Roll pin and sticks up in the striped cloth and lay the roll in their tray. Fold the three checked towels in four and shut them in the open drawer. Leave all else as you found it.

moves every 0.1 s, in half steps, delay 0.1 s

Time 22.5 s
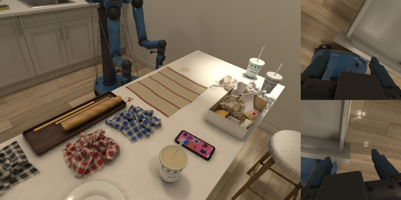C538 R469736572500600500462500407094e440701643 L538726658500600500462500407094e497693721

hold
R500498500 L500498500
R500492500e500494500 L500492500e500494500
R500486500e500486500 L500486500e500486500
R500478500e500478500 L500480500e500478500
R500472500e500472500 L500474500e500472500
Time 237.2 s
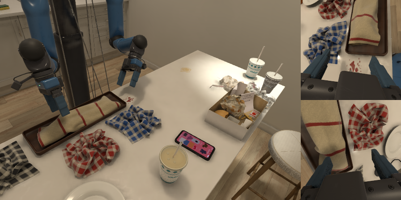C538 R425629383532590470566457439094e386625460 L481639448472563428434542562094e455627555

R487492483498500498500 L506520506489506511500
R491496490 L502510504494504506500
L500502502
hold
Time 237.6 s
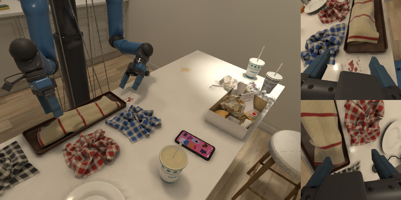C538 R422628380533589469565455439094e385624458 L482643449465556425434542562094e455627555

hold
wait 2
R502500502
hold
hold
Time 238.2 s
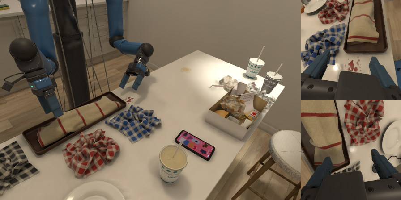C538 R423628380533589469565455439094e385624458 L482643449465556425434542562094e455627555

R500500500
hold
R500498500
R500490500e500492502 L500490500e500490500
R500476500e500476502 L500476500e500476500
R500460500e500464500 L500460500e500462500
R500450500e502458496 L500450500e500458500
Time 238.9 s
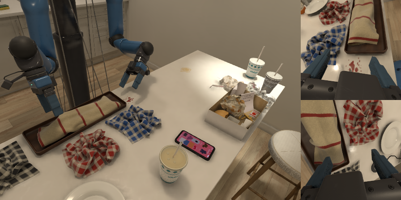C538 R423624380533589469565455439094e385620458 L482639449465556425434542562094e455622555

R500450500e502458496 L500450500e500458500
R500456500e500460500 L500456500e500460500
R500458500e500460500 L500458500e500460500
R500458500e500460500 L500458500e500460502
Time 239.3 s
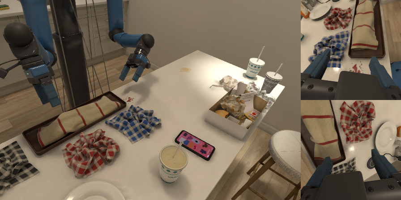C538 R423614380533589469565455439094e386610457 L482628449465556425434542562094e455613555

R500462500e498460504 L500462502e498460502
R500472500e497462510 L500474502e496460504
hold
hold
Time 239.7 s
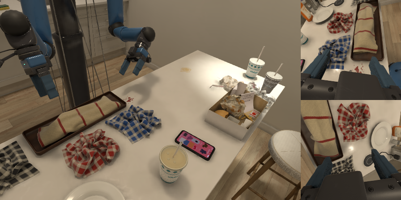C538 R423606380533589469565455439094e385603459 L482621449465556425434542562094e455605555

hold
L500496498
R500498500
R498500498
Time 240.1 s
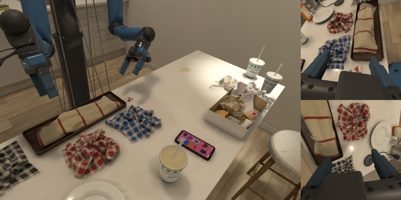C538 R423607380533589469565455439094e385603458 L482622449465556425434542562094e455606555

R489510491506498496500
R479522481512494491500
R470534468517490489500
R466544462523488487500
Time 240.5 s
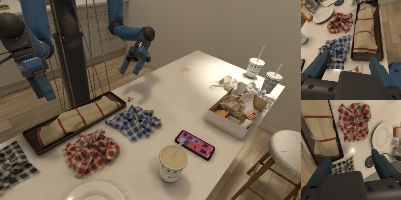C538 R420610377538589476565456439094e384602454 L482622449465556425434542562094e455606555

R466548464525488487500
R470546470525488487500
R479544477525488487500
R483544483525488489500
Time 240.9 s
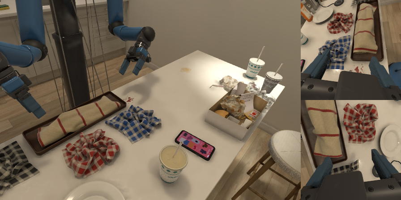C538 R413621369549587498567461437094e381599443 L482622449465556425434542562094e455606555

R487546487525490489500
R489546489527492488500
R491544490528492490500
R494542492526492491500
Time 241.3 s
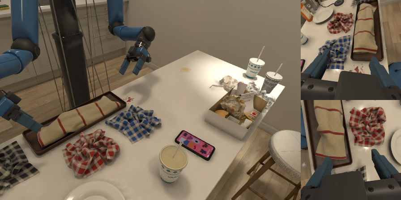C538 R410631366556581520569468435094e379593432 L482622449465556425434542562094e455606555

R498534496520492493500
R500522502514494495500
R500510502508498498500
hold
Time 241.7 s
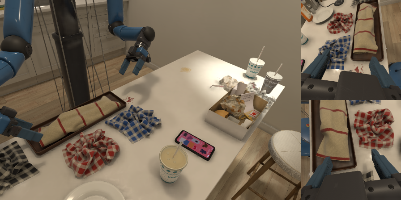C538 R410637365559574533571473434094e378589426 L482622449465556425434542562094e455606555

hold
hold
R500498502500506504460 L498500498504494502460
R498496504502512508460 L494500496508488504460
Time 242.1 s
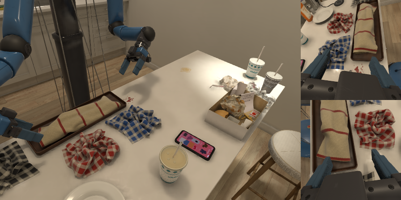C538 R410638366559574533570474433094e378589426 L482622449465556425433542562094e455606555

R498492506503518512460 L488502495512482505460
R498490508503522514500 L486504493517478509460
R499490510505524514460 L483504491519476509463
R499492510505524514465 L483504491519476509500
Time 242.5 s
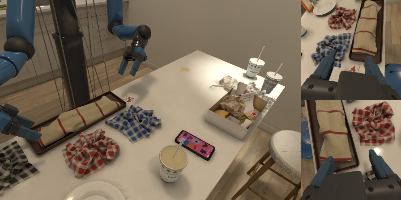C538 R409636367556579526562482423068e379593432 L479622448473562427423531555055e454606556

R496496508505524514500 L486504493519476509500
R496496508505524514500 L486506493519476509500
R496496508505524516500 L486506493519476509500
R497496510505524516500 L486508493519474509500
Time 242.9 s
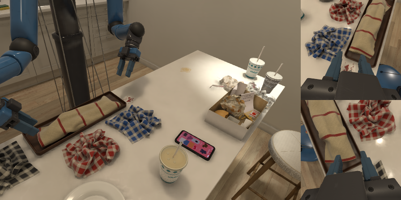C538 R409635369551584519547491412041e379596438 L476624446482571432412519543040e454606554

R497498510505524514500 L484508493519474511500
R497498510505524514500 L484508495519476511500
R497498510505524516500 L486508495519476509500
R497498510505524516500 L486510495519476509500
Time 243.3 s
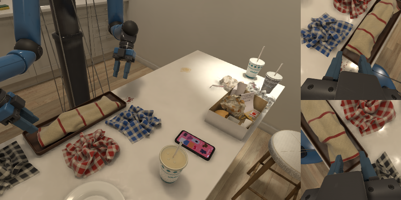C538 R408634371544589513531499405041e381598442 L473626444488579440404506527040e455605551

R497500512505524514500 L484510495519476509500
R497500512505524514500 L484510495519476509500
R497500512505524514500 L484510495519476509500
R495500512505524516500 L486508495519476509500
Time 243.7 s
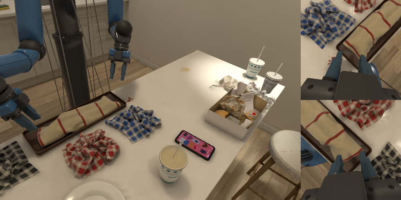C538 R407634373536593509512505401041e382600446 L469628443493586450400497508040e456605545

R495500512505524516500 L486510497519476511500
R497500512505524514500 L484510495519476511500
R497500514503524514500 L484510495519476509500
R497502514503526514500 L484510497519476509500
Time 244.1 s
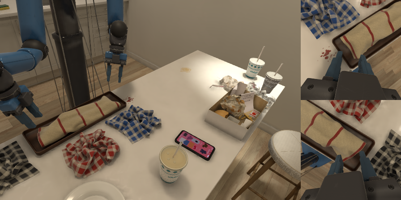C538 R406635376528596507495508400041e382600448 L466630442495591460401490491040e456604539

R495504514503526512500 L486510497516476507500
R495506514503526510500 L486512497516474505500
R497508514501526510500 L484514497516474503500
R497510514501526512500 L486516497516472503500
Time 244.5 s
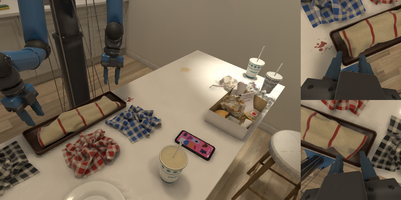C538 R405636379519598503472508404041e383602454 L463633441497596473406488468040e456602532

R495512514501528512500 L486518497516472503500
R495514514501528510500 L488518495516472501500
R495516516501526510500 L486520497516472501500
R497516516501526512500 L486522497516474501500
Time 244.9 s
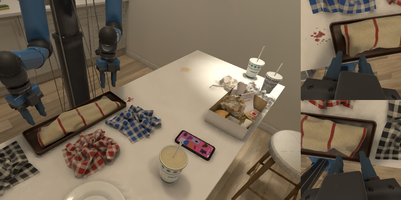C538 R404639383511599500452505413041e384603458 L459637440500599485415492447040e454600525

R497518518503526512500 L486524499516474503500
R495518516503526510500 L486522497516474503500
R497514512500522508500 L488518497512478501500
R499510510500514506500 L492512498508484500500
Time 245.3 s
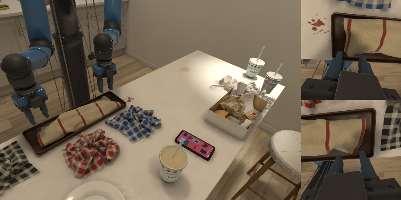C538 R403642386502600500435502424041e384604461 L456642439500600497428498431040e454597519

R498506506500506504500 L496506500504492500500
hold
hold
R500508504 L498508500
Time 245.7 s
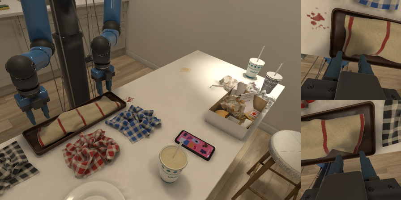C538 R403644387500600500432500427041e384604462 L456644439500600500432500427040e454597518

R500518504 L496520498
R502528504 L494528498
R502534504 L494532498
R500534504 L496534498
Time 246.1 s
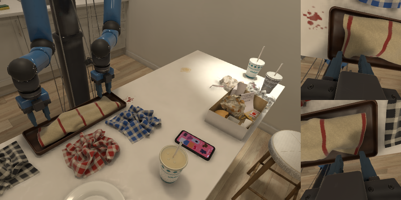C538 R403648388500600500432500427041e383604464 L455648439500600500432500427040e453597519

R500530502 L498530500
R500526502 L498526502
R500522500 L500524500
R500518500 L500518500
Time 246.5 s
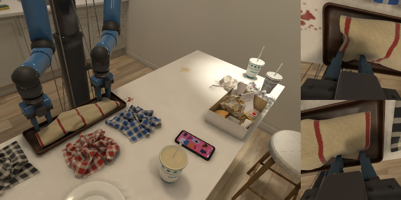C538 R403654388500600500432500427041e383604465 L454654439500600500432500427040e453597519

R500510500 L500510500
R500504500 L500506500
hold
R500500500
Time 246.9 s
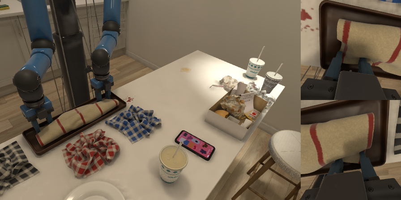C538 R403657388500600500432500427041e383605465 L454657439500600500431500427040e453597519

hold
hold
hold
hold
hold
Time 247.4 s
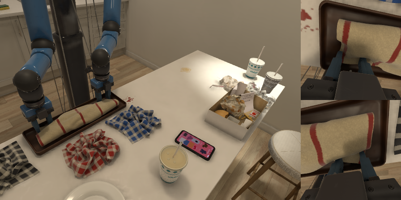C538 R403657388500600500432500427041e383605465 L454657439500600499432500427040e453597519

hold
hold
hold
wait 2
R500502500 L500504500
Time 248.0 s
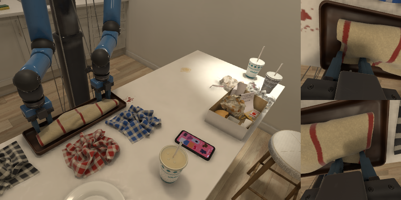C538 R403657388500600500432500427041e383605465 L454657439500600499432500427040e453597519

R500506500 L500506500
hold
hold
hold
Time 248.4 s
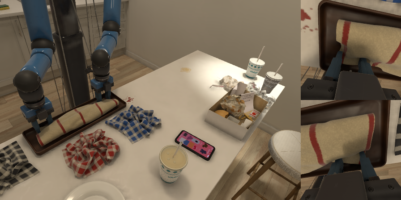C538 R403658388500600500432500427041e383605465 L454658439500600499432500427040e453597519

hold
hold
R500502500 L500502502
R500504500
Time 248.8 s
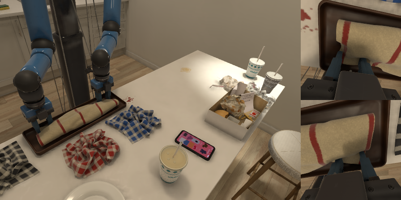C538 R403658388500600500432500427041e383605465 L454658439500600499432500427040e453597519

L500502500
R500504500
hold
R500504500500502500493 L502502500502500500494
hold
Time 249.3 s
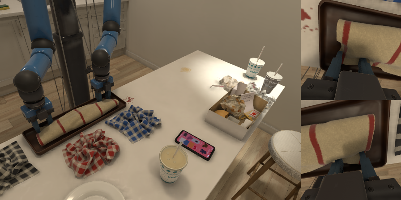C538 R403658388500600499432500427041e383605465 L454658439500600500431500427040e453597519

R500506500502500500500
R500506500502500500504
L500504500
R500504502 L500502500
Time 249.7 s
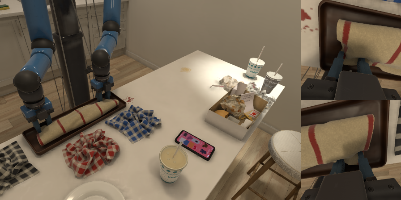C538 R403658388500600499431500427034e383605465 L454658439500600500431500427034e453597519

R500504502502500500497 L500502500500500500496
hold
R500506502502500500495
hold
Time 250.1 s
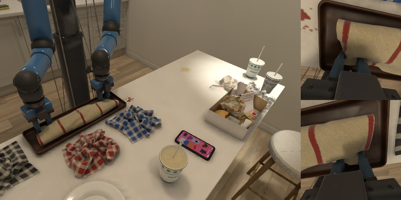C538 R403658388501600500431500427035e383605465 L454658439500600499431500427030e453597519

hold
R500504500
R500504500500500500496 L500502500502500500495
R500506500
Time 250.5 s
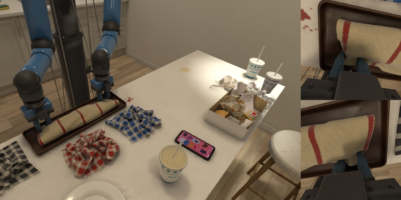C538 R403658388501600499431500427026e383605465 L454658439500600500431500427030e453597519

hold
hold
hold
L502502500
R500506502502500502495 L502502500500500500496
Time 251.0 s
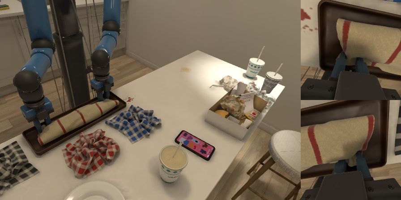C538 R403658388501600499431500427026e383605465 L454658439500600500431500427026e453597519

hold
R500504502502500500495
hold
R500506500
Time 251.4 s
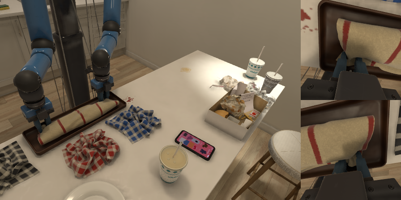C538 R403658388500600499431500427022e383605465 L454658439500600499431499427022e453597519

hold
R500506500502500500494 L500502500502500500494
hold
L500504500
R500506502500498502491
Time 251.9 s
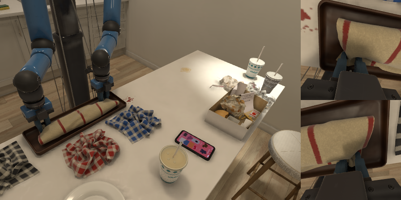C538 R403658388501600500431500427016e383605465 L454658439500600500431500427022e453597519

L502502502500500500491
R500506500502500500509 L502504502
L502504500502498500509
hold
